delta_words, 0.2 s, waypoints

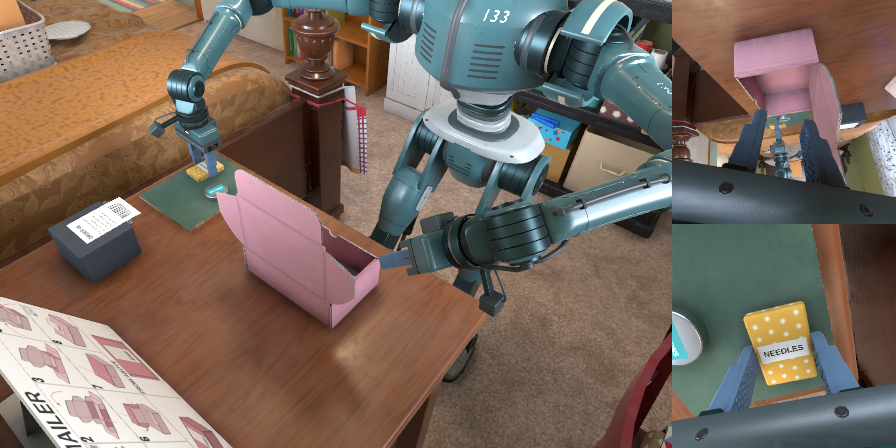R -309 698 953, 1 100 2, -72 -1 69, 51. L 95 533 499, -54 71 46, -81 -27 -52, 33. Base. Camera 724, 0 68 73, 100 0 0

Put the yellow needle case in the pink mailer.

R right 6 up 33 near 9 tipaway 0 close 3 B500500500
